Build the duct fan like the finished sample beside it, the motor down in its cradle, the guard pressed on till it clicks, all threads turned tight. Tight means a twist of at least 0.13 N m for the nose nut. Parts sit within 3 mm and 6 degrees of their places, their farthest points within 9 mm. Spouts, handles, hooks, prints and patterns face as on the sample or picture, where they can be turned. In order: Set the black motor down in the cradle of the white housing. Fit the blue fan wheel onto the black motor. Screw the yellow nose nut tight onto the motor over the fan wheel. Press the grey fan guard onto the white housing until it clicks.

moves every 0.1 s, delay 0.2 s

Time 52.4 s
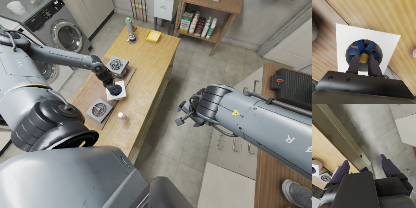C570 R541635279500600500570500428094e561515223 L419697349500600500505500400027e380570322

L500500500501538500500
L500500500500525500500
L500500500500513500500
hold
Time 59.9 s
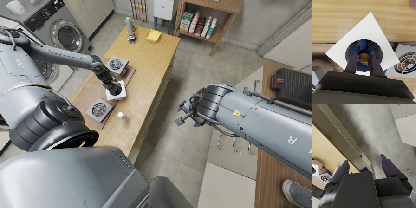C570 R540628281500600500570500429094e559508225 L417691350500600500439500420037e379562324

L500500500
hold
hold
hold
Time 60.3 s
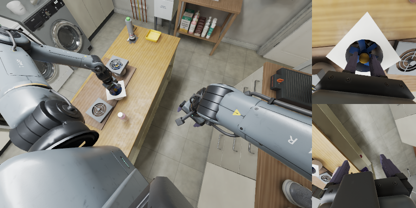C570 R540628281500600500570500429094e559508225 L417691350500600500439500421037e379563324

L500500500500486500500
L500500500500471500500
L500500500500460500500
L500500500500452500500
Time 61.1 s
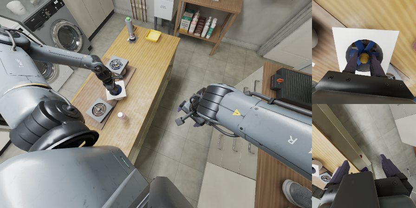C570 R540628281500600500570500429094e559508225 L417691350500600500542500409037e379563324

L501500500500447500500
L501500500500447500500
L500500500500447500500
L499500500500447500500
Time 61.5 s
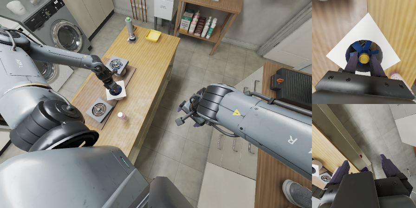C570 R540628281500600500570500429094e559508225 L417691350500600500591500458037e378563324

L500500500500447500500
L500500500500447500500
L500500500500447500500
L500499500500447500500
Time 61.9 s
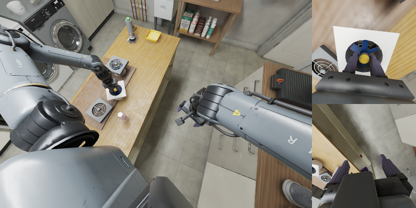C570 R540628281500600500570500429094e559508225 L417691350500600500593500537037e378563323

L500499500500447500500
L500500500500447500500
L500500500500447500500
L500500500499447500500
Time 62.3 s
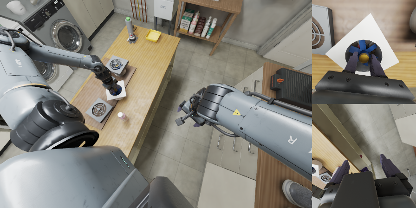C570 R540628281500600500570500429094e559508225 L417691350500600500537500593037e378563323

L500500500499447500500
L500500500500447500500
L500500500500447500500
L500500500500447500500
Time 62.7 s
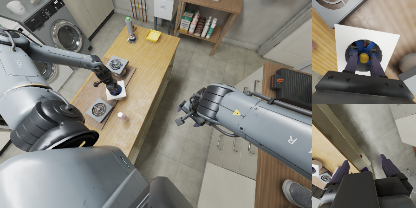C570 R540628281500600500570500429094e559508225 L417691350500600500458500591037e378563323

L500500500500447500500
L500500499500447500500
L500500500500447500500
L500500500500450500463
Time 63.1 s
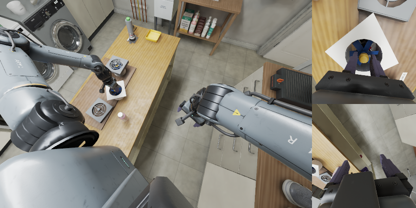C570 R540628281500600500570500429094e559508225 L417691350500600500405500532037e378563323

L500500500500465500500
L500500500500483500500
L500500500500494500500
hold
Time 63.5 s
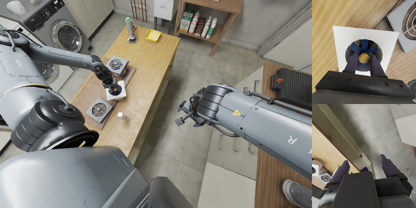C570 R540628281500600500570500429094e559508225 L417691350500600500402500480029e378563323

hold
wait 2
L500501500500512500500
L500502500500526500500
L500502500500537500500
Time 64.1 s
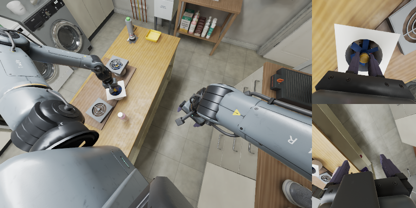C570 R540628281500600500570500429094e559508225 L417691350500600500402500481028e378563323

L500503500500545500500
L500504500500549500500
L500504500500549500500
L500505499500549500500
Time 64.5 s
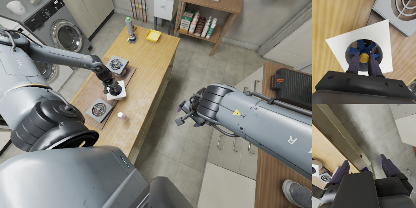C570 R540628281500600500570500429094e559508225 L417691350500600500412499547028e378563323

L499505499500549500500
L499505499500549500500
L499505500500549500500
L499505500500549500500
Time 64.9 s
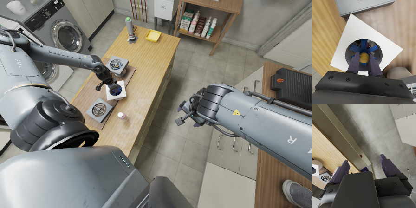C570 R540628281500600500570500429094e559508225 L417691350500600500458500591028e378563323

L499505500500547501500
L499505500500538501500
L499505500500526500500
L499505500500513500500
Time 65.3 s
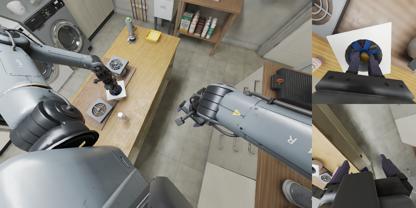C570 R540628281500600500570500429094e559508225 L417691350500600500527500596028e379563324

hold
hold
hold
hold
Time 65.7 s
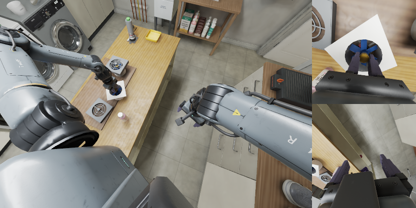C570 R540628281500600500570500429094e559508225 L417691350501600500543500590028e379563324

L499505500500512501500
L499505500500524501500
L499505500501534501500
L499505500501541500500
L499505500500544500500
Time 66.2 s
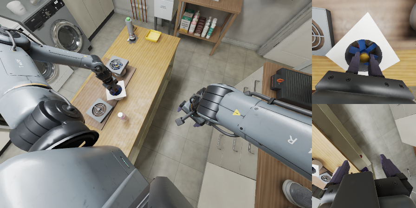C570 R540628281500600500570500429094e559508225 L417691350500600500570500572028e379563324

L499505500500543501500
L499505500501535501500
L499505500501525501500
L499505500500513501500
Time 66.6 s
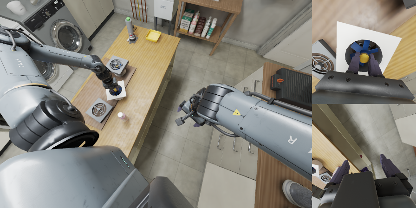C570 R540628281500600500570500429094e559508225 L417691350500600500598500519028e379562324

hold
L499505500501501501500
hold
hold
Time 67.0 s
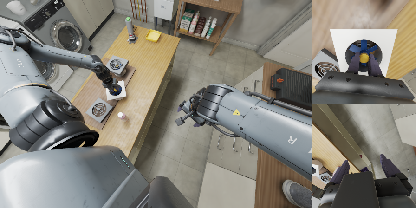C570 R540628281500600500570500429094e559508225 L417691350500600500600500507028e379562324

L499505500500511501500
L499505500501524501500
L499505500501534500500
L499505501500541500500
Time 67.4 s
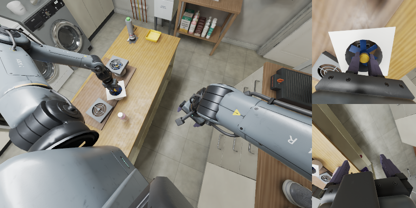C570 R540628281500600500570500429094e559508225 L417691350500600500599500490028e379562324

L500505500501544501500
L500505500501544500500
L500505501501535500500
L500505500501524500500
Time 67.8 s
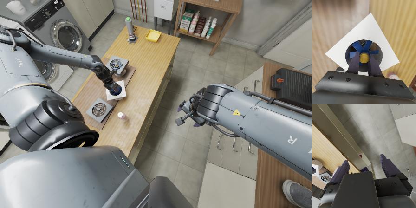C570 R540628281500600500570500429094e559508225 L417691350500600499574499432028e379562324

L500505500501513500500
hold
hold
hold
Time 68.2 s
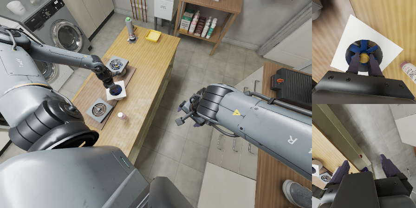C570 R540628281500600500570500429094e559508225 L417691350500600499556499417028e379562324

hold
L500505500501514500500
L500505500501529500500
L500505500501541500500
L500505500501549500500
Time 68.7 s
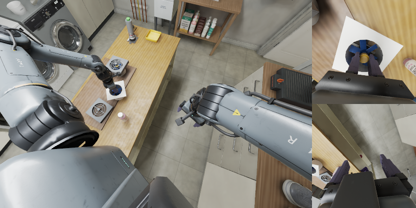C570 R540628281500600500570500429094e559508224 L417691350500600499530499405028e379562324

L500505500501553500500
L500505500501552500500
L500505500501540500500
L500505500501526499500
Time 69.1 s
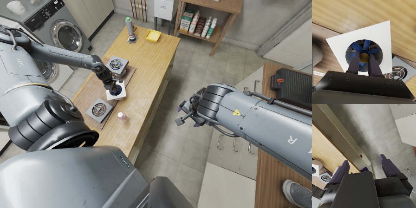C570 R540628281500600500570500429094e559508224 L417691350499600500463499407028e379562324

L500505500500513499500
L500505500500505500500
L500505500501501500500
hold
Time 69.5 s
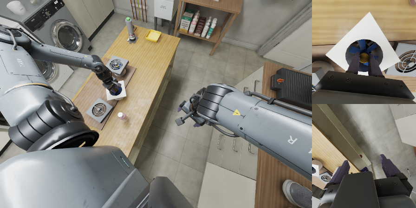C570 R540628281500600500570500429094e559508224 L417691350499600499441499419028e379562324

hold
L500503500
L500501500501500499510
hold
L500500500500500500500
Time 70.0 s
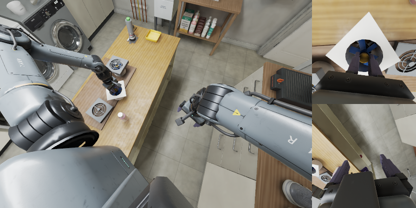C570 R540628281500600500570500429094e559508225 L417691350500600500441500419028e379562324

hold
hold
hold
L500501500500498500500
L500501500500486500500
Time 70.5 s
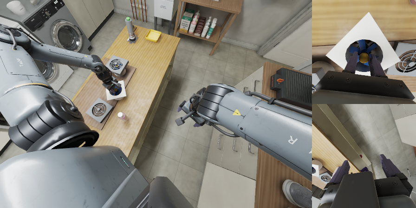C570 R540628281500600500570500429094e559508224 L417691350500600500442500419038e379562324

L500500500500473500500
L500500500500461500500
L500500500500452500500
L500500500501448500500
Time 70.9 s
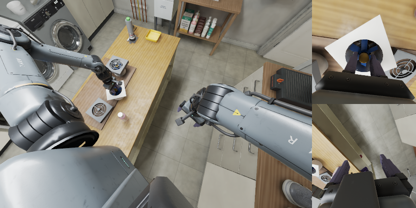C570 R540628281500600500570500429094e559508225 L417691350500600500476500403038e379562324

L500500500501447500500
L500500500500447500500
L500500500500447500500
L500500500500447500500
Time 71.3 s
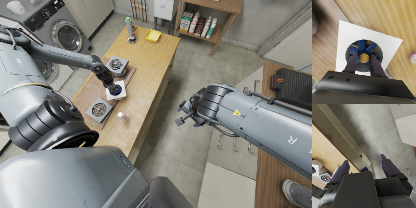C570 R540628281500600500570500429094e559508225 L417691350500600500553500415038e379562324

L500500500500447500500
L500500500500447500500
L500500500500447500500
L500501500500447500500
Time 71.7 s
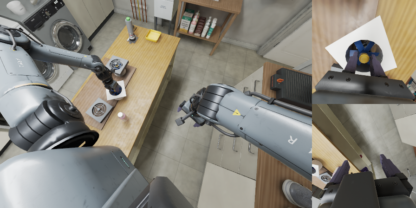C570 R540628281500600500570500429094e559508225 L417691350500600500599500490038e379562324

L500501500500447500500
L500500500500447500500
L500500500500450500462
L500500500500466500500
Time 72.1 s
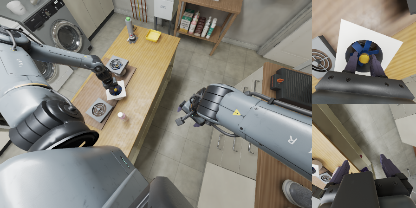C570 R540628281500600500570500429094e559508225 L417691350500600500582500557038e379562324

L500500500500483500500
hold
L500500500500499500500
hold
